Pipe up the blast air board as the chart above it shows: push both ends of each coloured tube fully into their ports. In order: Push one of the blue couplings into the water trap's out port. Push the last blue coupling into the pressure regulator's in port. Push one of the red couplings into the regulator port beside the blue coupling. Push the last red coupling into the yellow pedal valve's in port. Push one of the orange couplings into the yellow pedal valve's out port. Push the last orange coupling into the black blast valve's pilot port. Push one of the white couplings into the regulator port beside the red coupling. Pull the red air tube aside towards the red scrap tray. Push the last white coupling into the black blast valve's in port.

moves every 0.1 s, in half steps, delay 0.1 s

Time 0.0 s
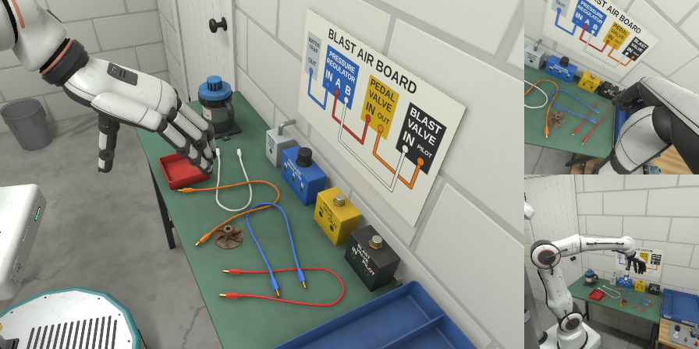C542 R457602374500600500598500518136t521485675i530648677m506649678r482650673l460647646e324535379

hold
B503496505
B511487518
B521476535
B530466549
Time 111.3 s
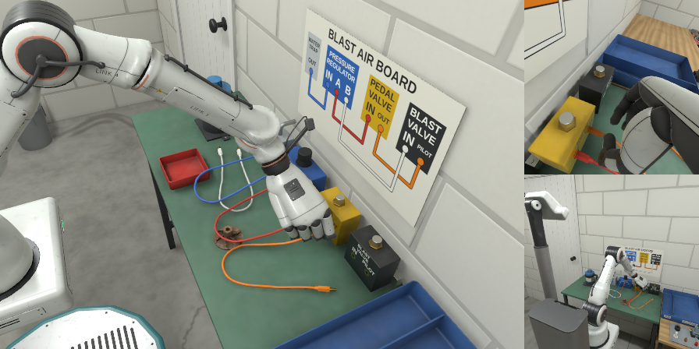C542 R537678402528593522544508410007t525546655i525588657m509561605r486557594l469555585e422557384

hold
R485480482498506499500t500498500i500501500
R472464460496512499500
R469466440497522497500
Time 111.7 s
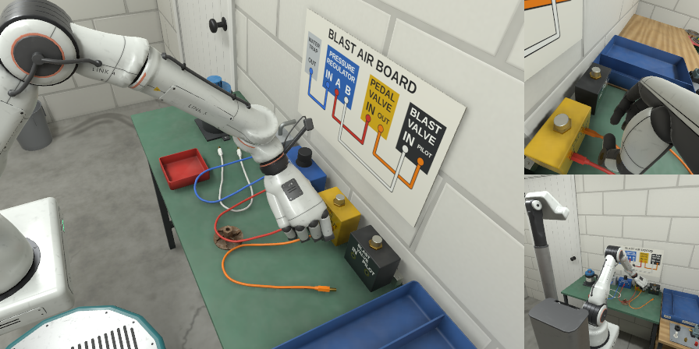C542 R535675399529594520541506409009t525545655i525589657m509561605r486557594l469555585e421556384

R474488425494530498500
R485522424493530502500i500500499
R492550433492528504500
R497560456492518505500
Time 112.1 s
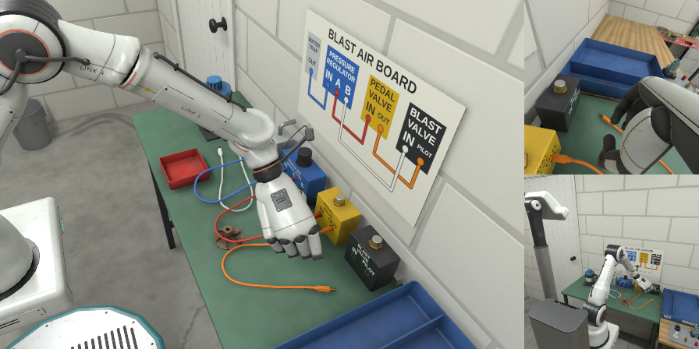C542 R530676384533594510522503402010t524544655i525589657m509561605r486557594l469555585e419554381

R499548478494510504500
R498526493497504503500
R497508497
hold
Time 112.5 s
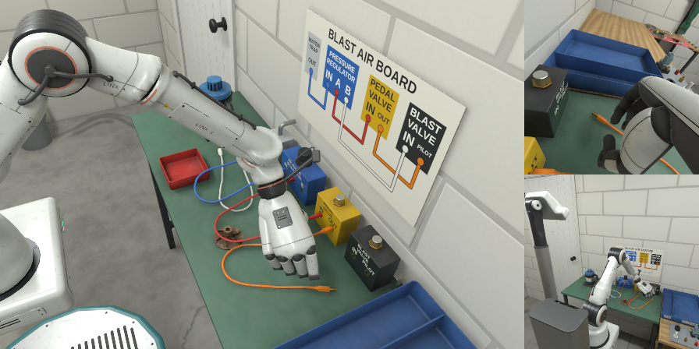C542 R530684380530595505516500401010t524544655i525589656m509561605r486557594l469555585e426559382

hold
R506508489500508500500
R514516480500514500500
R518520475500516500500
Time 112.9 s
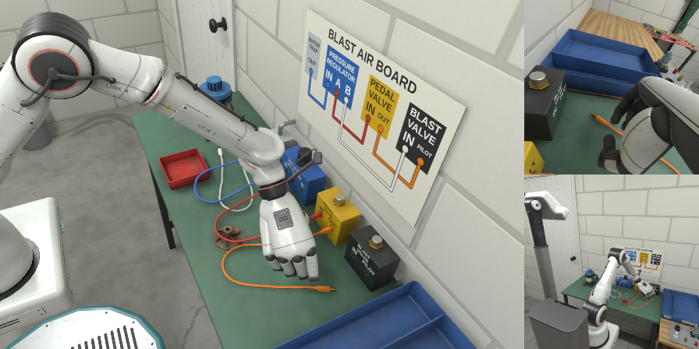C542 R531686378530595503512500401010t524544655i525589656m509561605r486557594l469555585e427560382

R516518474501518498500
R517524470501520498500
R520534469500520500500
R515534478500514500500
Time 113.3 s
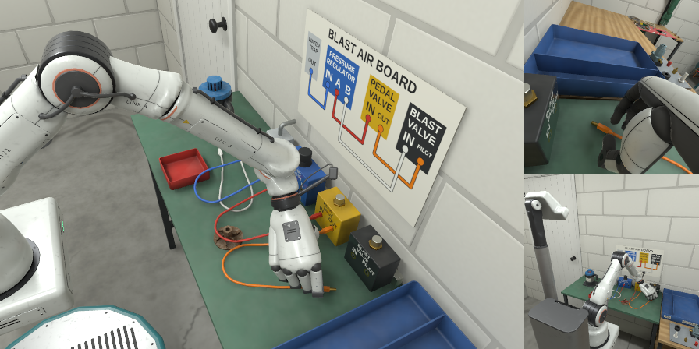C542 R536691372531595499497500400010t524544655i525589656m509561605r486557594l469555585e433567382

R506530489500506500500
R501524496
R499522497
R498514499
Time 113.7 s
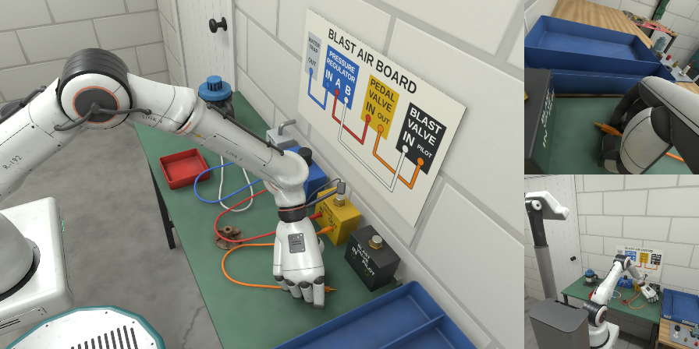C542 R537698369530595498493500400010t525544655i525589656m509561605r486557594l469555585e438574382

hold
R496508499500502500500
Ri499501501
hold
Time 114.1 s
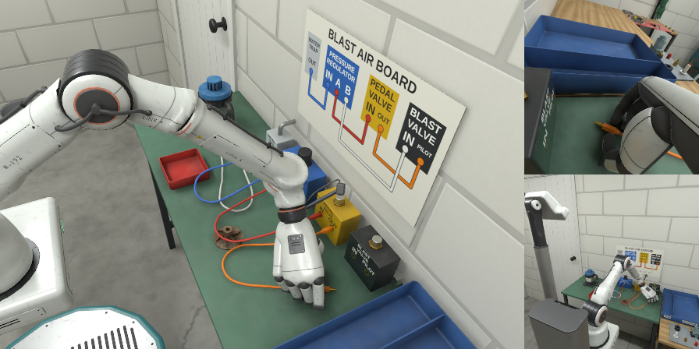C542 R538698370531595498492501400009t525545654i525589656m509561605r486557594l469555585e438574382

Rt500501501i500499501
R496506499t499504501i500496501
hold
R496506499i500496501
Rt500502501i501496501
Ri501496500
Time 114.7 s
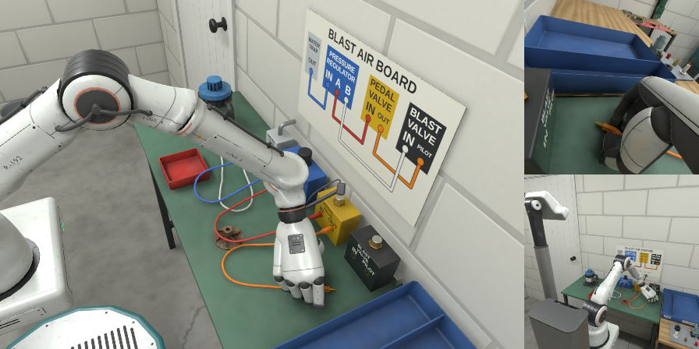C542 R538698369531595498492500400004t524548654i525585656m509561605r486557594l469555585e438574382

Rt500503500i500495500
Ri500495500
Rt499499501i499500501
R496500499t500501499i500498499m500500499r500500499l501500499
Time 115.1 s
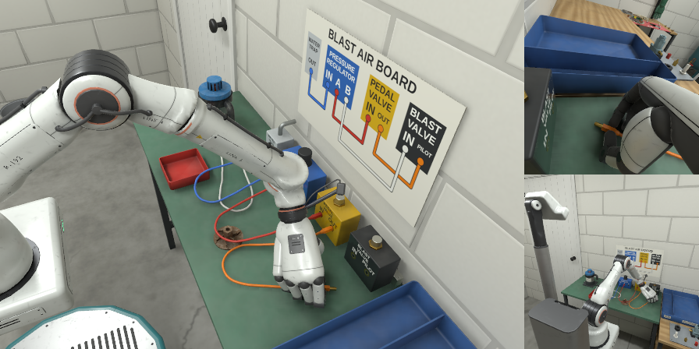C542 R538698369531595498492500400000t525550654i526580656m509561605r486557594l469555585e438574382

R496494499t500502499m500500497r500501496l501501497
R496486499t500504499i501497499m500500496r500500496l501501496
R498476499m500500496r500500496
R498472499i500497499m500500496r500500496l500501497
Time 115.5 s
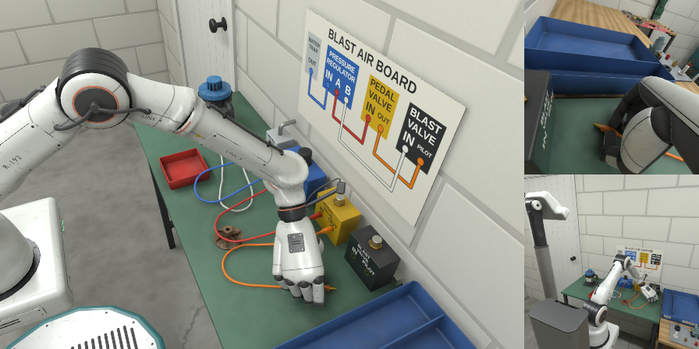C542 R537696369531595498492500400000t525552654i526579656m509561602r486557590l470556581e438573382

R498470499t500503499m500500495r500500496l500501497
R498472499i500496499m500500496r500501496l500501497
R498472499m500500496r500501496l500501497
R498482499t500504499m500500496r499501496l500501497
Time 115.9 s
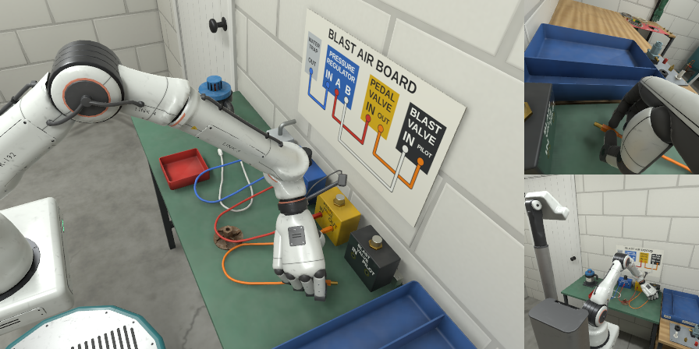C542 R537691369531595498492500400000t525552654i526578657m509562596r486558585l470557577e436570381

Rm500501496r499501497l500501497
hold
Ri501496498m500502498r500502498
R500494500
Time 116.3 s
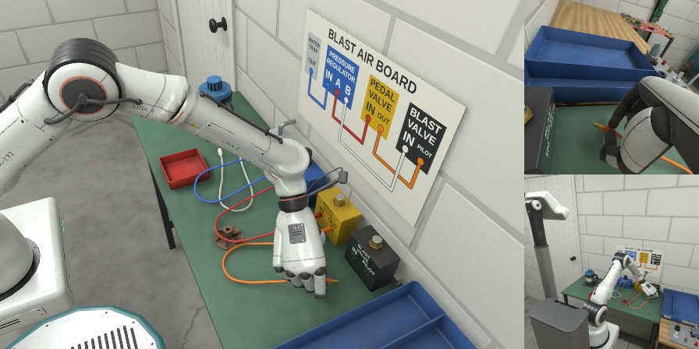C542 R537689369531595498492500400000t525552655i526578657m509563592r486559582l469559574e435569381

R501470498500498500500
R505442498500494500500
R511424493500486500500t500504498l501500499
R514428490499476502500
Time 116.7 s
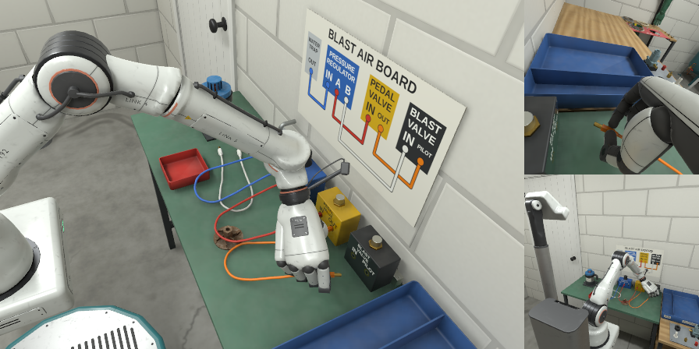C542 R538681369531595499496500400000t525552655i526578657m509564591r486560581l469559574e433566380

R516456487499470502500
R516488485500468500500t501505497i501495497m500500499
R514516486500466500500t501506497i501494497r499501499l500501499
R513528488501466498500t501507497
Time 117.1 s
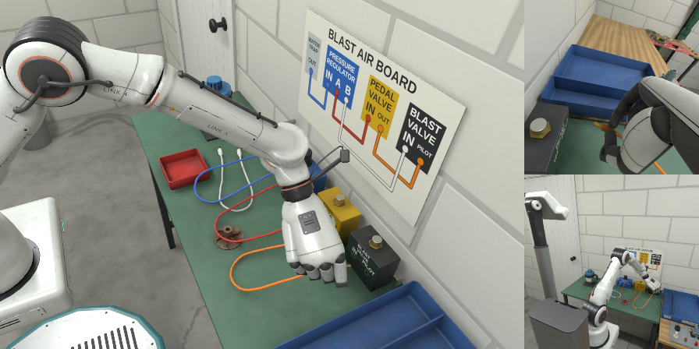C542 R542674367529595506518500402000t525552654i526578657m509564590r486560580l469559573e428560376

R517542494501466498500t500508496i501493496m500500499
R522550497500468500500t500509496i501492495
R526548503500480500500t501509496
R527538508501492498500
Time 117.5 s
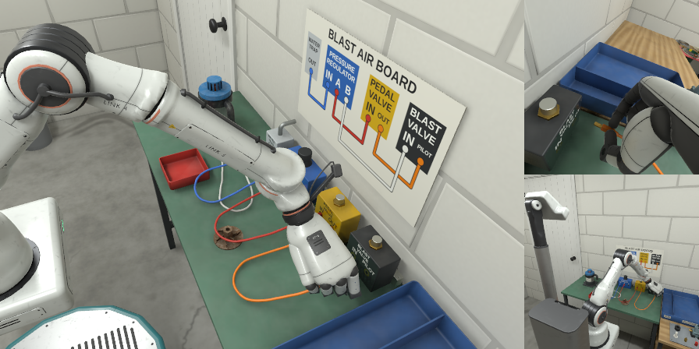C542 R547684366526596512541501409000t525552654i526578656m509564589r485561580l469560572e430561372

R516520508
hold
Rt501507497i502493497
Rt500505498i501496498r500501499
